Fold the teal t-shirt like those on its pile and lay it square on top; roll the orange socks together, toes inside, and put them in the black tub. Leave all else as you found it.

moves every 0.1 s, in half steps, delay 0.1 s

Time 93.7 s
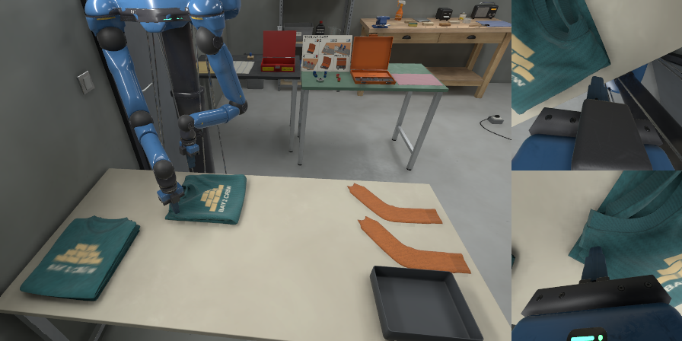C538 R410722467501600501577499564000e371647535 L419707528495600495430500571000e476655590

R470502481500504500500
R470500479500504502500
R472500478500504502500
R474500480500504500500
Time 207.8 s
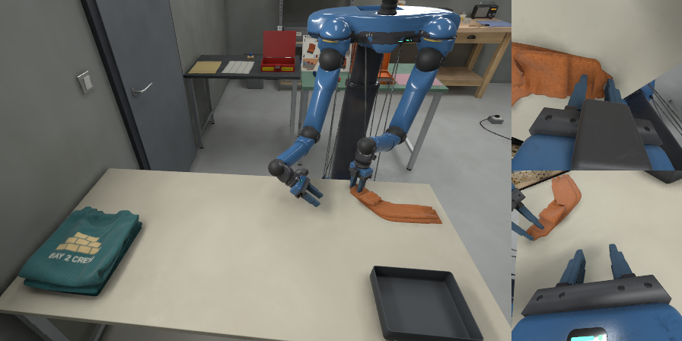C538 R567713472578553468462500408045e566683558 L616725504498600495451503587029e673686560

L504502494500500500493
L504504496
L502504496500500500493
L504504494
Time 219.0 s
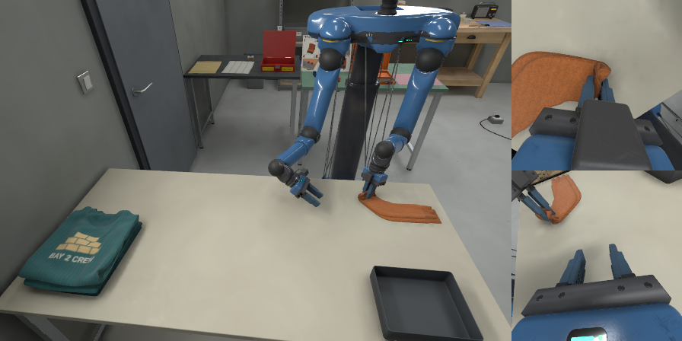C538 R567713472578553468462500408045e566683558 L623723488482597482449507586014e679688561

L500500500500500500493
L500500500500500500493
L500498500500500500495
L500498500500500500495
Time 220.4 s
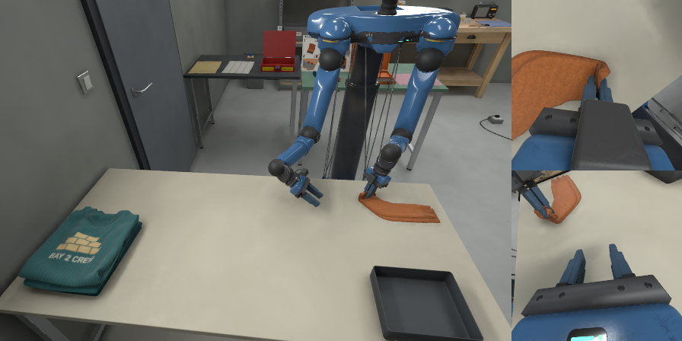C538 R567713472578553468462500408045e566683558 L623721488475597496450491586009e679686556

L502492496527500517500
L504494496529498519500
L504492494529498519500
L504492494531498520500
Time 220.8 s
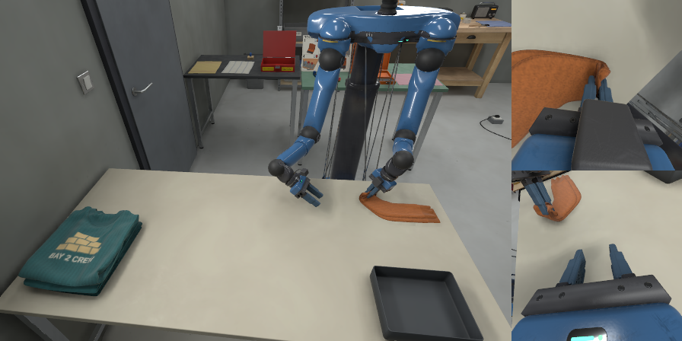C538 R567713472578553468462500408045e566683558 L623720487463592515452467581009e679684550

L504494494531498520500
L504494494531498520500
L504496496529498519500
L504498496529498519500
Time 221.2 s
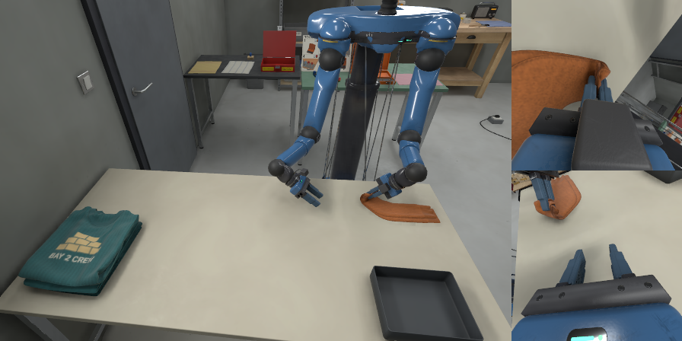C538 R567713472578553468462500408045e566683558 L624718486449579534458442570009e680681541

L504498494527498519500
L504500494525498517500
L504500494523498515500
L504500494521498513500
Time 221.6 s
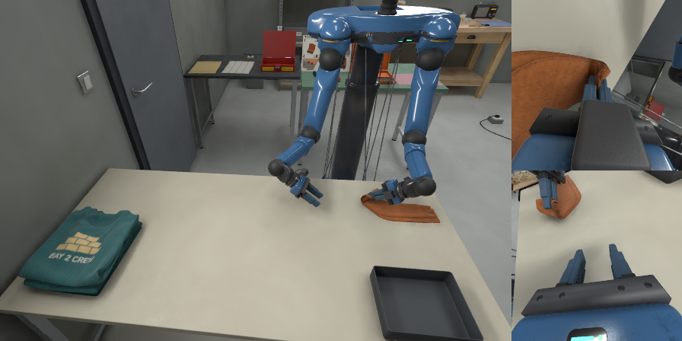C538 R567713472578553468462500408045e566683558 L625718485439563548465425556008e681677534

L502500496519498511500
L502500496514500509500
L502500498508500506500
hold
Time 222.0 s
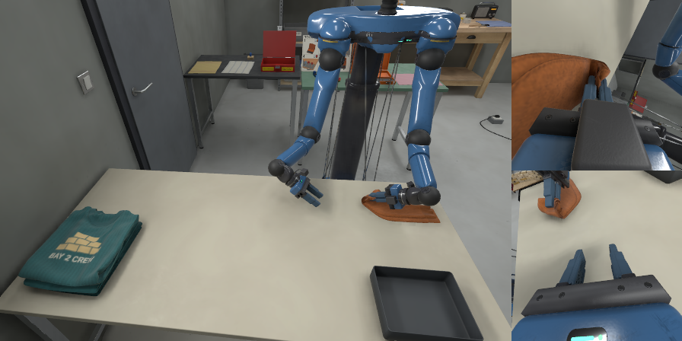C538 R567713472578553468462500408045e566683558 L625719483435552555471416545008e682673528

hold
hold
L504500494
L507502488500500500510
L507502488500500500505
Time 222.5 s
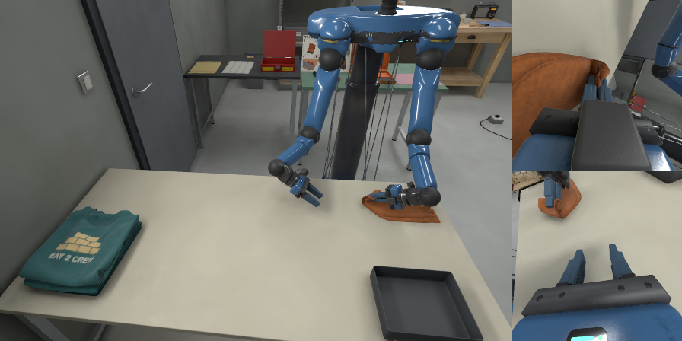C538 R567713472578553468462500408045e566683558 L626719483434551555471415545008e682672527

L506500492502500500514
hold
L500494502500500500512
L498492504
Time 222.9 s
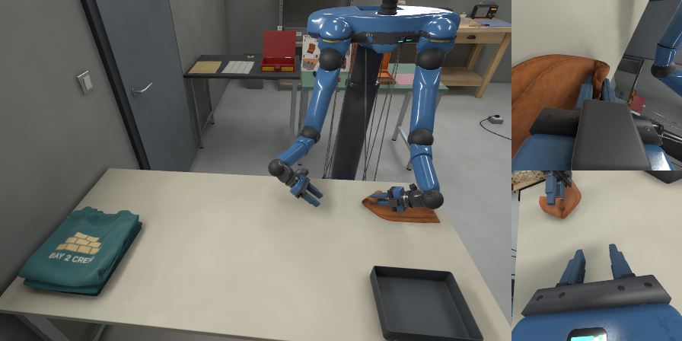C538 R567713472578553468462500408045e566683558 L627719481434551556472415544018e682670524

L498492504500500500511
L502492500
L506490498
L512488493498500498500
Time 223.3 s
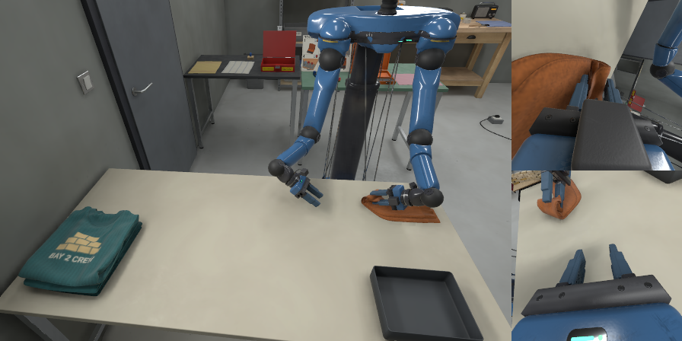C538 R567713472578553468462500408045e566683558 L627717481434551555471415545033e682671525

L515488489494500496503
L517486487494500496500
L517486487494500496500
L515486487492500494500
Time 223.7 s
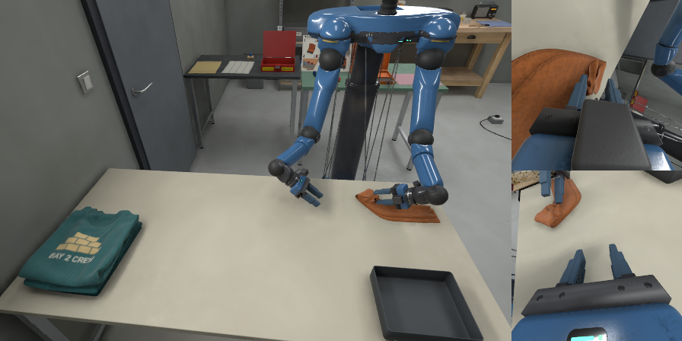C538 R567713472578553468462500408045e566683558 L630715479435554554470417547036e684671525

L511486489490500493508
L506486492483498489500
L500486496477498485507
L496488498473498483500
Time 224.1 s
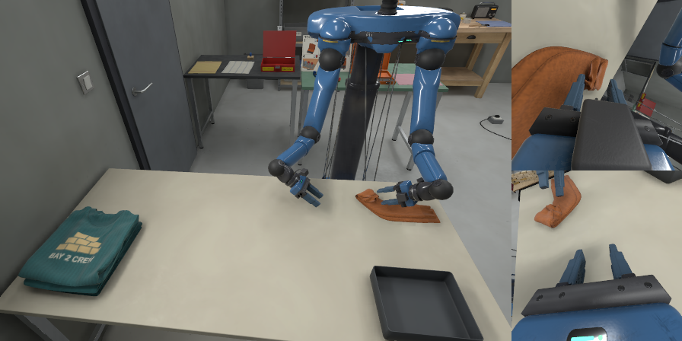C538 R567713472578553468462500408045e566683558 L632712477439563548465424554044e684673527

L494488498473498483507
L492488496471498483500
L492490498471498481508
L494494500471496481500
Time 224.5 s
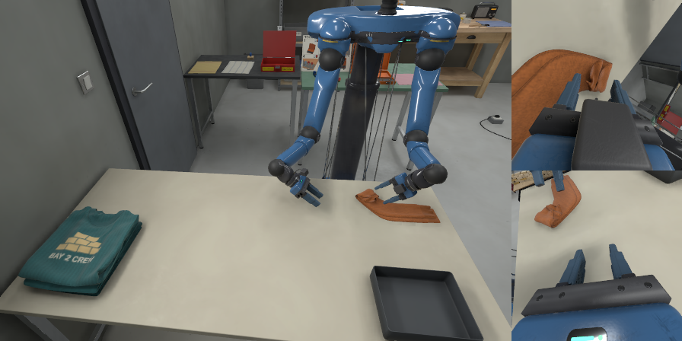C538 R567713472578553468462500408045e566683558 L631709476447579532455442568058e682677533

L492496500471498481503
L492498502471498479500
L494500502473498479503
L494502506475500479500
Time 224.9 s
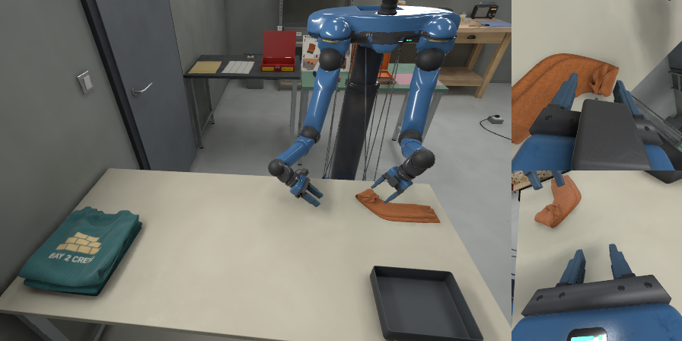C538 R567713472578553468462500408045e566683558 L630708476459591511446466577069e680680540

L494502508475500479500
L494504508475500481500
L494504508477500483505
L495506510479500483500
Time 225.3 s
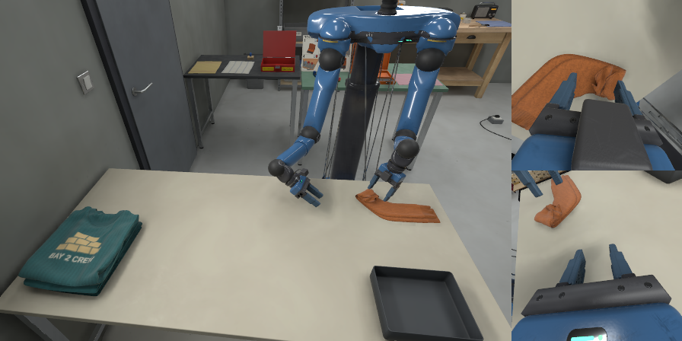C538 R567713472578553468462500408045e566683558 L628709477474596493443490581072e677683547

L497508512481498483500
L496508510481498485500
L496506510483500487503
L496508510485500489500
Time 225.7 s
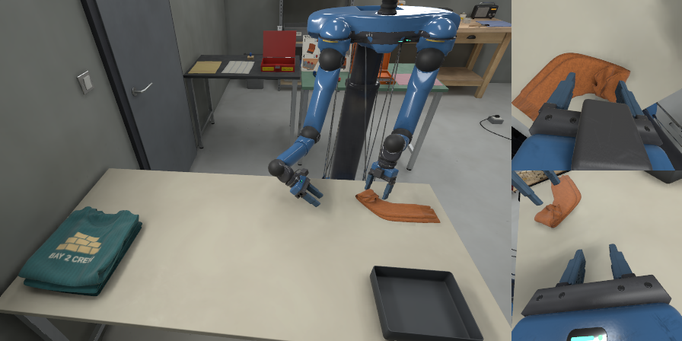C538 R567713472578553468462500408045e566683558 L627710480486597478442510581077e676685554

L496508508488500491500
hold
hold
L500498500500500500500
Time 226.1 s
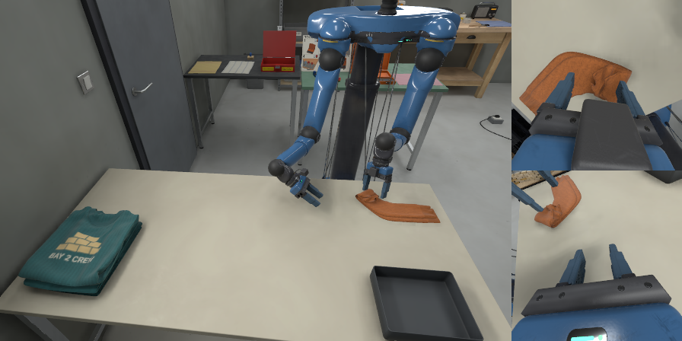C538 R567713472578553468462500408045e566683558 L627712481492595470443521580080e676686558

hold
L498500502500500500494
L495500510
L491502518502502498486
L487502525506502496500
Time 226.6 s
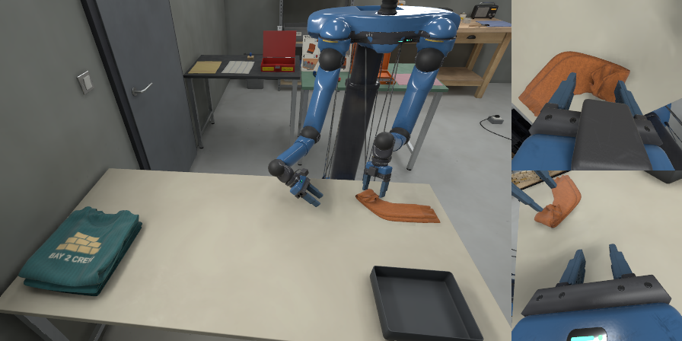C538 R567713472578553468462500408045e566683558 L626712483492595470443521580067e676686558

L485504529506502496489
L485508529506504496500
L487510525506504494493
L489512521506502494500
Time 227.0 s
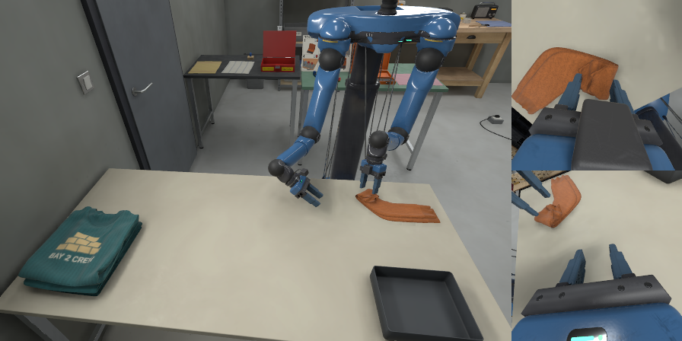C538 R567713472578553468462500408045e566683558 L623713489495597474446519582048e675686559

L491516516506502496500
L495524512504502498500
L494528508504502498500
L496528506
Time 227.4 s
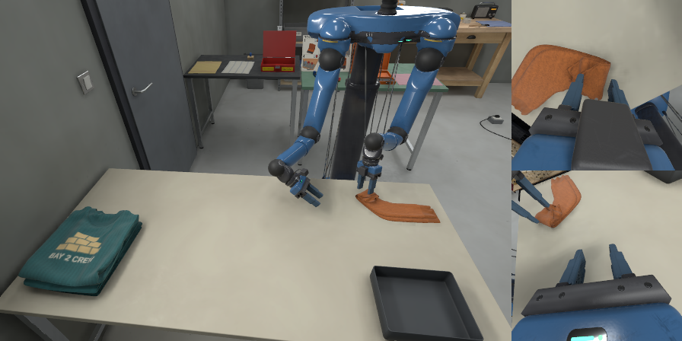C538 R567713472578553468462500408045e566683558 L621718492498597478448518583047e674686560

L498526504
L500516502
hold
hold
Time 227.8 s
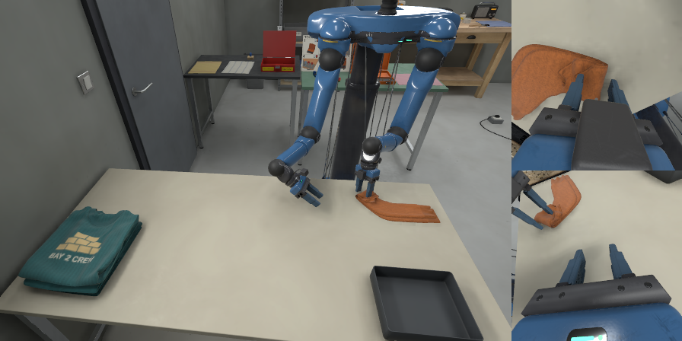C538 R567713472578553468462500408045e566683558 L621722493499598478448518584047e675687561

hold
hold
hold
L500498500
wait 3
L500500500
L500502500
hold
hold
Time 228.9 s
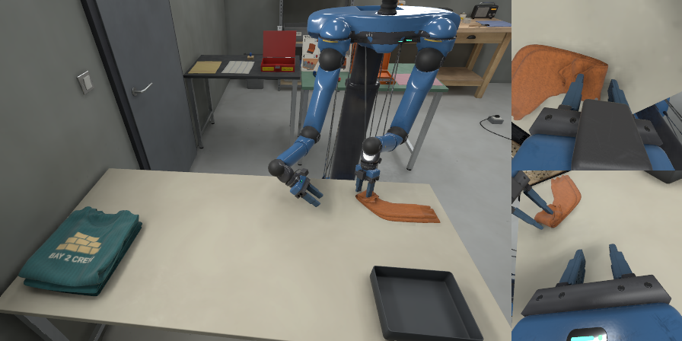C538 R567713472578553468462500408045e566683558 L621722492499598478448518584047e675687561

L502500498500500500491
L502500496
L502500494500500500483
L504500494
L504500496500500500491
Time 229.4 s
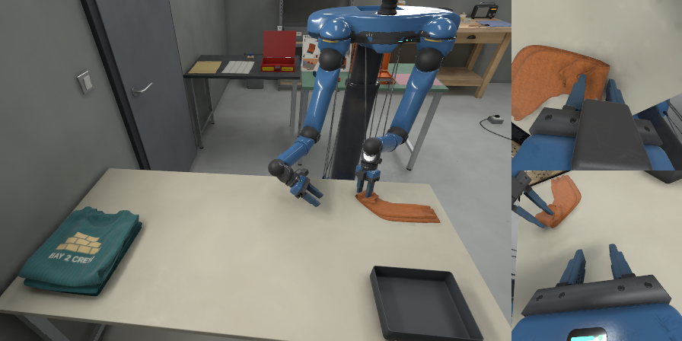C538 R567713472578553468462500408045e566683558 L621722492499598479448518584032e675687560

L504500496
L504500494500500500490
L504500494500500500490
L504500494500500500495
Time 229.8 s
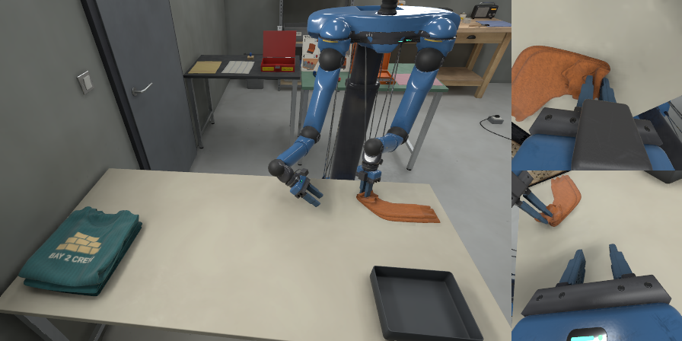C538 R567713472578553468462500408045e566683558 L622722490499598479448518584013e675687560

L504502494
L504502496
L504500496
L502500496
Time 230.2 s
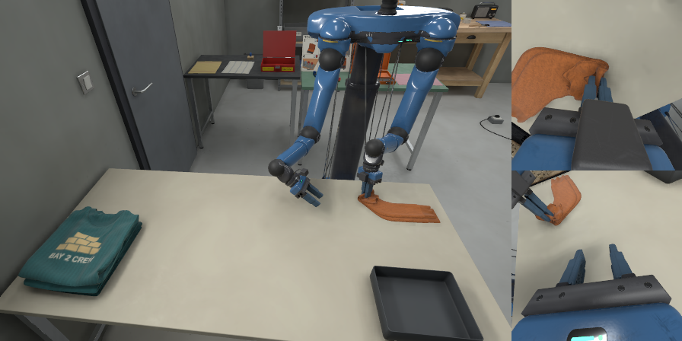C538 R567713472578553468462500408045e566683558 L623723489499598479448518584008e675686559

hold
hold
L500502500
hold
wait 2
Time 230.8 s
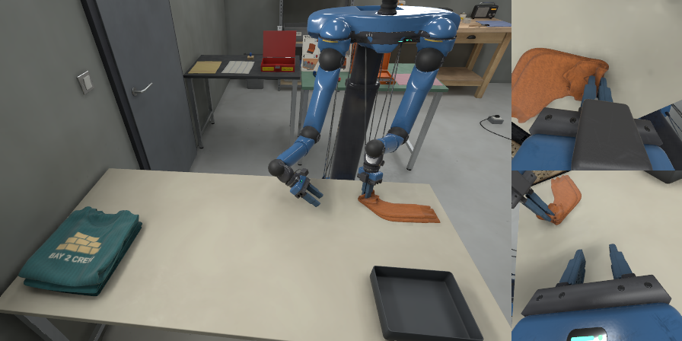C538 R567713472578553468462500408045e566683558 L623723489499598479448518584008e675686559

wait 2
L502494498504500506500
L504488496511500511500
L506482492515500517500
L505480490515498519500
